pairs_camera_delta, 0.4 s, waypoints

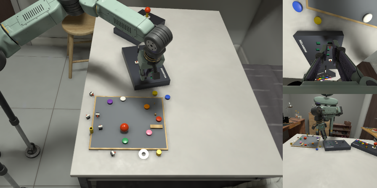R 16 -83 1001, -15 37 92, -96 15 -22, 13. Camera 789, 7 -65 -76

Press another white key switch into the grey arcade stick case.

position x=+30 y=-37 z=+31 rotation rx=+15.0 ry=+4.8 rz=+9.7 grip=-6
